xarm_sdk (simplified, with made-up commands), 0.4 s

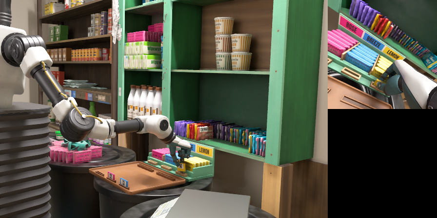R 531 -499 701, 17 5 -98, 95 -26 15, 0, tips 15 38 124, 16 54 125, 7 44 66, -10 41 58, -21 41 53. Base. Camera -635 -1417 1087, 75 65 -11, 66 -75 2
arm.set_servo_cartesian([531.2, -499.3, 701.3, 171.2, -5.3, 75.5])
arm.set_gripper_position(0)
arm.move_thumb(15.2, 38.1, 124.1)
arm.move_index(16.3, 54.0, 125.3)
arm.move_middle(6.7, 44.0, 65.9)
arm.move_ring(-10.3, 41.4, 58.3)
arm.move_little(-21.4, 40.9, 53.2)
base.move(0.0, 0.0, 0.0)

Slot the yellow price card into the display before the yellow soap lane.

arm.set_servo_cartesian([530.9, -499.2, 695.9, 169.7, -5.9, 76.2])
arm.move_thumb(16.0, 44.8, 122.3)
arm.move_index(17.2, 47.8, 123.2)
arm.move_middle(6.6, 43.9, 65.7)
arm.move_ring(-10.6, 41.7, 58.0)
arm.move_little(-20.9, 40.0, 53.8)
base.move(0.1, 0.1, 0.0)
